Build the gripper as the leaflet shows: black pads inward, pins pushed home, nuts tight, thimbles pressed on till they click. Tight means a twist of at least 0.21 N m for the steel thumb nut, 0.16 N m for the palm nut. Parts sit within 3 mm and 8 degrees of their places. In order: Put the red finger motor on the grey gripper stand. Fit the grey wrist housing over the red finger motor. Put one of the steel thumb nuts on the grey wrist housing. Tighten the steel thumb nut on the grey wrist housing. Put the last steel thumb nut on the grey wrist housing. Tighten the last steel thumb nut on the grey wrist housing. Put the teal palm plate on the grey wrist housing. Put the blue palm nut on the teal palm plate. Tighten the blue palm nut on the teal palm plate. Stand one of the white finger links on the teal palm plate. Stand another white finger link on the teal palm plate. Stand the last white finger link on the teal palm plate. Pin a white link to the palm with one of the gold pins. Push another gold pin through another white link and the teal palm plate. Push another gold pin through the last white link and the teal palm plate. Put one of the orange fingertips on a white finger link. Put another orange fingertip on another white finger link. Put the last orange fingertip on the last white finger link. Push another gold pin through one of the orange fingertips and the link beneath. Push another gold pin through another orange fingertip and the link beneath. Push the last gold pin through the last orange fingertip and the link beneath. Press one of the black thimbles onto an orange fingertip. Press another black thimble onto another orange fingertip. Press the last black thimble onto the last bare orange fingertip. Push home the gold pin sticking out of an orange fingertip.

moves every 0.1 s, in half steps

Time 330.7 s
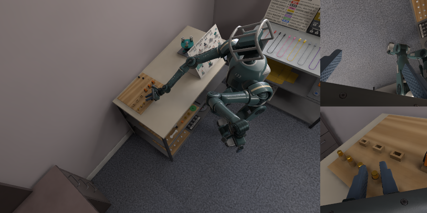C559 R408883497410543492490498600023e515826536 L562800353500600499478501598110e539779417

hold
R499502503501500502500
hold
R500502500500500500484
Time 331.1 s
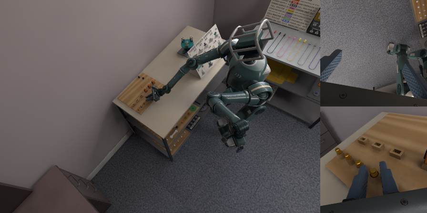C559 R408884497410543492490498600023e515827535 L562800353500600499478501598110e539779417

R500500500
hold
hold
hold
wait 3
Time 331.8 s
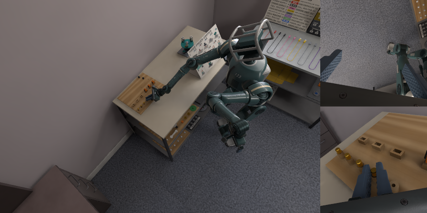C559 R408884496410543492490498600011e515827535 L562800353500600499478501598110e539779417

R500484500
R500466500
R502450503
R505440508
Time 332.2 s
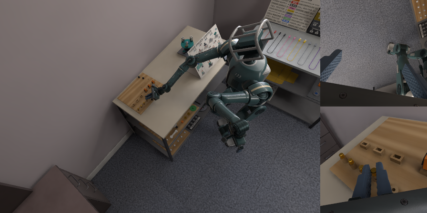C559 R408879497410543492491498600011e514823539 L562800353500600499478501598110e539779417

R517420523497500499500
R530406540492502498500e496430598
R544406562479512492500
R553418573465522487500
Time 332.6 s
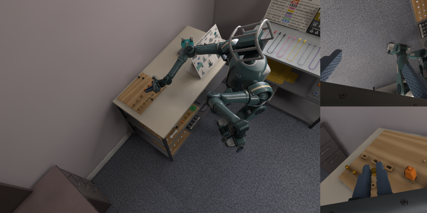C559 R414860505411544492494506600011e513810559 L562800353500600499478501598110e539779417

R555434574456530483500
R551450569450534482500
R549462566448538481500
R549466566448540481500
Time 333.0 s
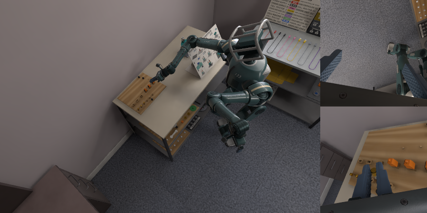C559 R426848520415553497520538590011e520805577 L562800353500600499478501598110e539779417

R550470568449542483500
R550472570452544483500
R551476569452544483500
R552478571453546485500
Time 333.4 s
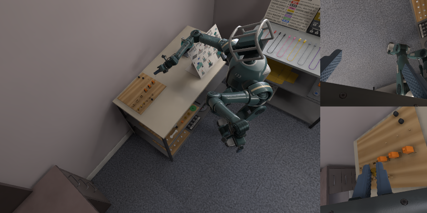C559 R437841534422562501550562560011e529803590 L562800353500600499478501598110e539779417

R553480573454548487500e546488549 Le500500500
R553480573455550486500
R555482574456550487500
R555484574457552489500
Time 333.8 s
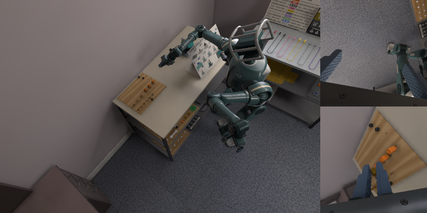C559 R449837549429570506570570517011e539802600 L562800353500600499478501598110e539779417

R556486576457554489500
R555486574460554490500
R556488576461556491500
R556490576464556492500
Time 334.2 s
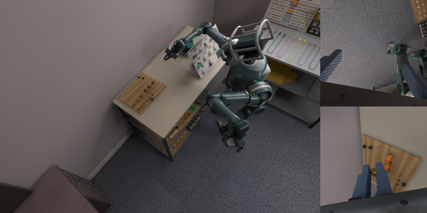C559 R461834565437577512571563468011e551801608 L562800353500600499478501598110e539779417

R556490576465556494500
R557492575466558495500
R557494575469560496500
R556494576472560497500
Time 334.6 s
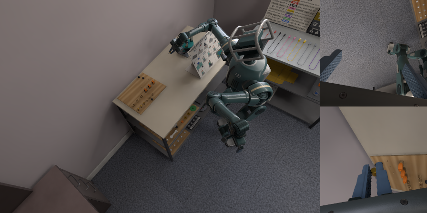C559 R473832581446582518549548427011e563800614 L562800353500600499478501598110e539779417

R555496574473558498500
R557498575473560498500
R557500575476562499500
R556500573477562501500e551504510
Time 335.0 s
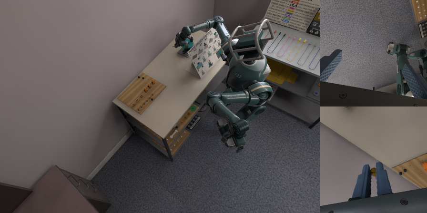C559 R485831597455586523511531406011e575799617 L562800353500600499478501598110e539779417

R556504573478562502500e550506508
R555504574481562503500e548506505
R553506573483564504500e544504505
R554510570484564505500
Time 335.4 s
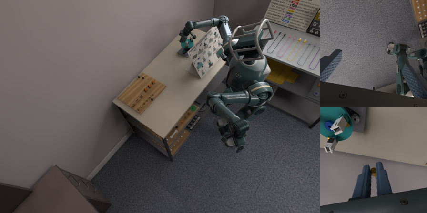C559 R498832613465589529465517408011e586800618 L562800353500600499478501598110e539779417

R554512570485564507500
R554516570487564506500
R555522572488564508500
R556532573491562508500
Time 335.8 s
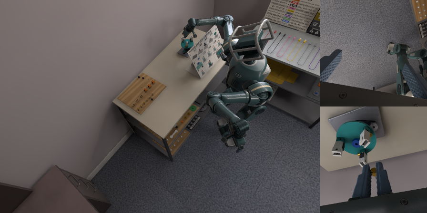C559 R509835628476591535426506433011e595800618 L562800353500600499478501598110e539779417

R551542569495548508500e543506496
R544550557496532505500e539510494 Le500502500
R527550535498516504500
R512546516
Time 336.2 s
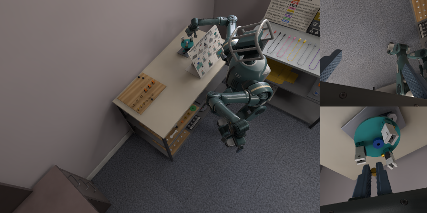C559 R519845639481591537411500455011e603802616 L562800353500600499478501598110e539780417

R506542501
R504536495500500500500
R505534490
R506534487
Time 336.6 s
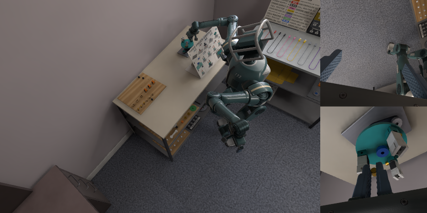C559 R520853639481591538411500455011e605801616 L562800353500600499478501598110e539780417

R506532484
R508532486
R509532487e506506498 Le500498500
R513532491
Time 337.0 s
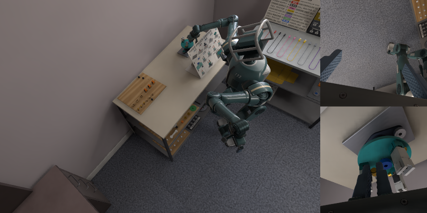C559 R521861636481591538411500455011e606801616 L562800353500600499478501598110e539779417

R518528498
R523526502
R524522508
R522516512
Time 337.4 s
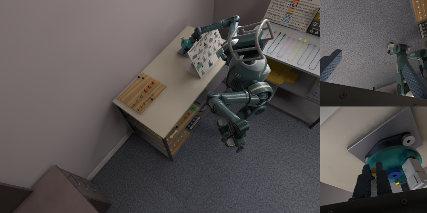C559 R526866636481591538411500455011e609801615 L562800353500600499478501598110e539779417

R514510508
hold
R500500500
hold
R498500501500502500500
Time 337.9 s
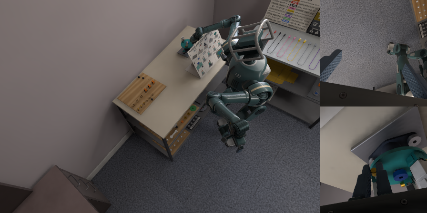C559 R528867637481591538411500455011e611801615 L562800353500600499478501598110e539779417

R498502501
R498504501499502498500
R497504502499504498500
R497504502
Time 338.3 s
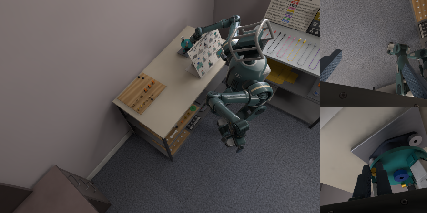C559 R527868638483591538410501457011e609801615 L562800353500600499478501598110e539779417

R498502501500502500500
hold
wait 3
R502502499
R502502499500498500500
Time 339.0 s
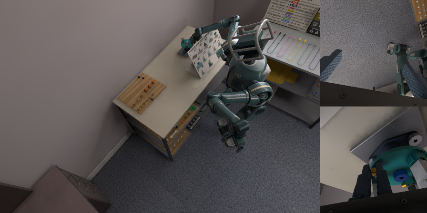C559 R527868638483591538409501458011e609801615 L562800353500600499478501598110e539779417

hold
hold
hold
R498500504
R496500509
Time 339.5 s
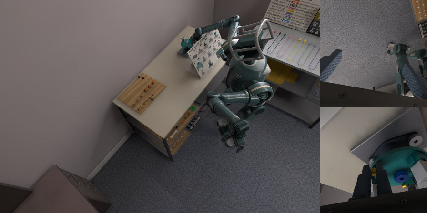C559 R527868638483591538410501457011e609801615 L562800353500600499478501598110e539779417

R495500510
R495500510
R495500510
R495500510
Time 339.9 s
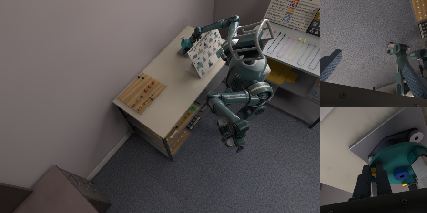C559 R526869640483591537410501457011e608801615 L562800353500600499478501598110e539779417

R495500510
R495500510
hold
hold
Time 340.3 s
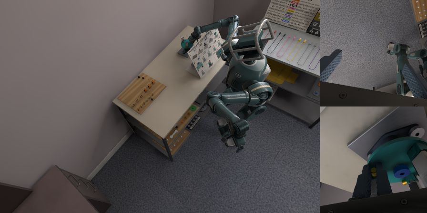C559 R525869642483591538410501457011e607801616 L562800353500600499478501598110e539779417

hold
R500500500500502500500
R500500500500506500500
R498500501500510500500e491510501
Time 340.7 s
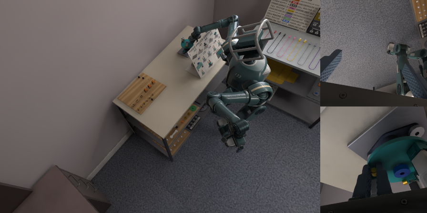C559 R525869642483591538409501458011e607801616 L562800353500600499478501598110e539779417

R497500499500512500500
R499500498500514500500
R499500498500514500500
R500500496500512500500
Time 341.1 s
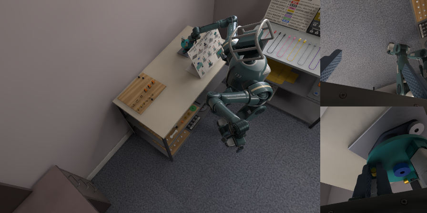C559 R525869641488591539405501468011e604802616 L562800353500600499478501598110e539779417

R500500496500512500500
R500500496500512500500
hold
hold
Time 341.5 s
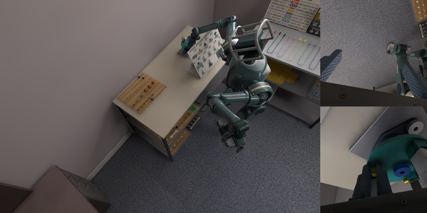C559 R525868641490591540403501474011e603802616 L562800353500600499478501598110e539779417

hold
R500500500500502500515
R500500500500502500509
R500500500500500500500
hold
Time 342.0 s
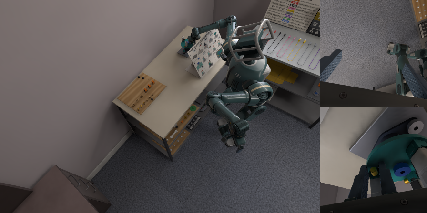C559 R525868641490591540403501475020e603802616 L562800353500600499478501598110e539779417

hold
hold
R500486493
R501472487
R496468483
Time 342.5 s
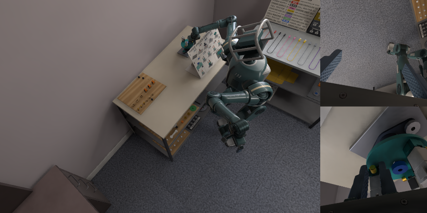C559 R525866639490591540403501474020e604802616 L562800353500600499478501598110e539779417

R489468483
R487466487
R487464491
R490462499
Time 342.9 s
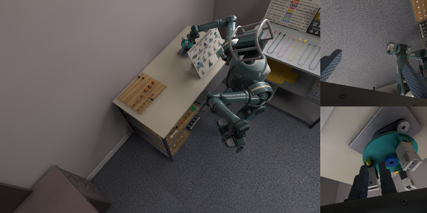C559 R522858636490591540403501474020e602802617 L562800353500600499478501598110e539779417

R492460505
R498458508
R504452510e500504500
R511436510e502508499
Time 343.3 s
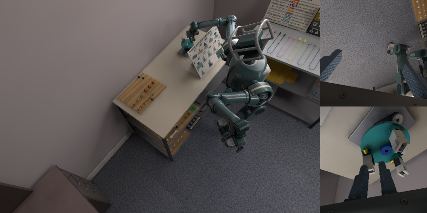C559 R522851638490591540403501474020e602802617 L562800353500600499478501598110e539779417

R515424509
R516436506
R514460503
R507482503
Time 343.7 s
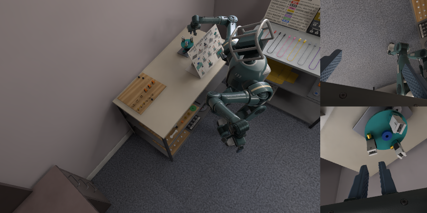C559 R525836639490591540403501474020e603802616 L562800353500600499478501598110e539779417

R501494502
hold
R500500500
B501500500
B507505505
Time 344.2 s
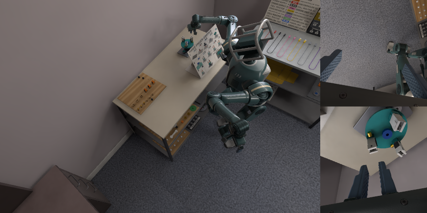C559 R525835639490591540403501474020e603802616 L562800353500600499478501598110e539779417

B519512513
B533521522
B543527527
B547530530
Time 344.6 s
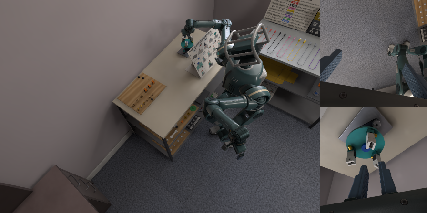C559 R506835624488591539405501469020e586802605 L560800341500600499473501596110e533779403

B545529530
B539525526
B528518519
B515509510
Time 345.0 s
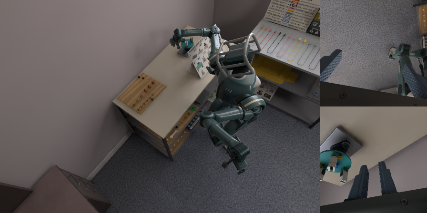C559 R482835600485591539408501462020e563802589 L557801322501600499466501594110e526779383

hold
hold
hold
hold
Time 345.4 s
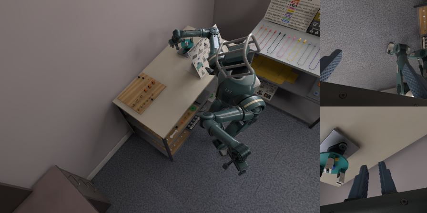C559 R481835600485591538408501462020e561802588 L557800322500600499465501594110e525779382

hold
hold
R497500499500498500511
R488494488500494496500
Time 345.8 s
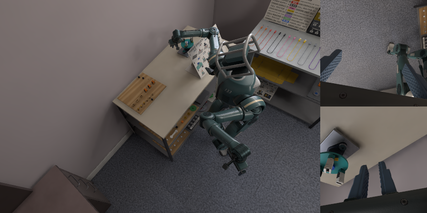C559 R481835600485591538408501461020e561802588 L557800322500600499465501594110e525779382

R475490474498484492500
R459500459498468486500
R448514449499454478500
R439524440497444475500
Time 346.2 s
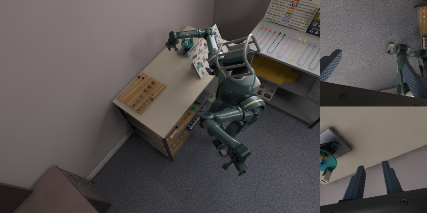C559 R473835592486593534419509442031e551800588 L557800322500600499465501594110e525779382

R437530439497440475500
R436534437496438478500
R435536435496438478500
R434538433494438478500
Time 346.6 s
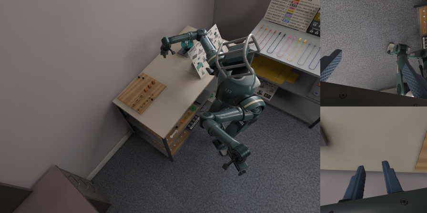C559 R459842579490596526455519413031e535799585 L557800322500600499465501594110e525779382

R435542435493438481500
R435542435494436483500
R438542436492436484500
R438544436493434485500
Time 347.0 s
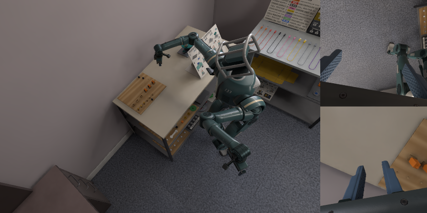C559 R447850566494598518496518402031e519801578 L557800322500600499465501594110e525779382

R439548438492434486500
R439548440491436489500e432510452
R442550441491436489500e436506448
R444548444490436492500
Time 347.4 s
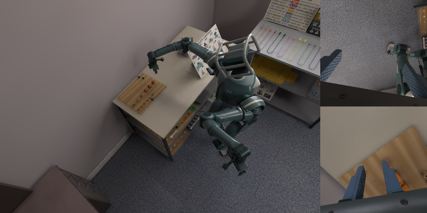C559 R432862552499600508549508413031e505803567 L557800322500600499465501594110e525779382

R451550450490442493500
R464548464494460496500
R476540476496476500500
R488522488
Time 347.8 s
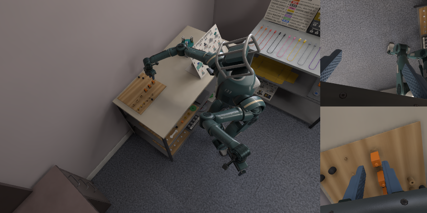C559 R424872544501600502574501432031e496807557 L557800322501600499465501594110e525779382

R497508497
hold
hold
hold
R504516500500494500500
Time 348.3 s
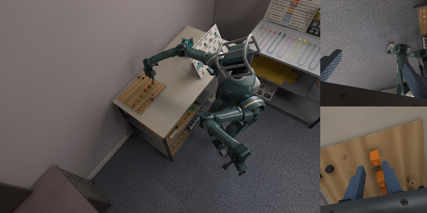C559 R423873543500600502574501433031e496808557 L557800322500600499465501594110e525779382

R508532498497490499500
R506542499497492499500
R502542499
R502536499
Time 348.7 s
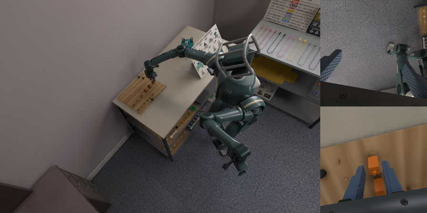C559 R424881543501600501578500437031e496811557 L557800322500600499465501594110e525779382

R500526500
R500514500
R500506500
hold
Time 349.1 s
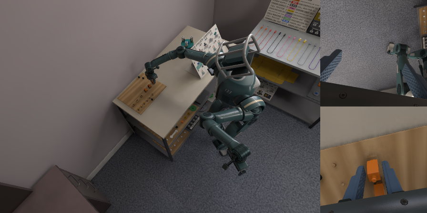C559 R425884543501600501578500437031e496812556 L557800322500600499465501594110e525779382

R500500500500500500480
hold
hold
hold
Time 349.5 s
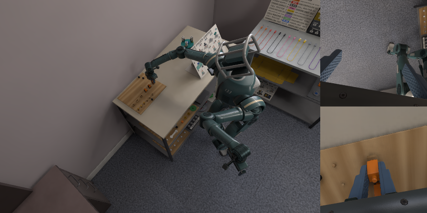C559 R425885543501600501578500437018e496812556 L557800322500600499465501594110e525779382

hold
hold
R501482502
R505466506500502500500
R520454524500514500500
